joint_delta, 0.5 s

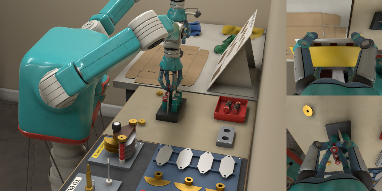R joints 132 21 -100 86 -51 70 -34, 393 66 885, 0 0 -100, 39 -92 0, 15, tips 0 -13 123, 14 0 123, 0 15 123, -15 0 123. L joints 122 85 -86 109 -60 100 -7, 406 317 1002, 0 0 -100, 54 -84 0, 101, tips 0 60 123, 59 0 124, 0 -55 123, -54 0 124. Torso joints 271. Base. Camera 401 -1384 1536, -7 90 -43, 100 8 1

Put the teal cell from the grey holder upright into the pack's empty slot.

R506496486504508485497485t500512493i482500489m500482490r518500490 L501500501499501502500485t499491501i489498501m495516500r515498500 B500500500
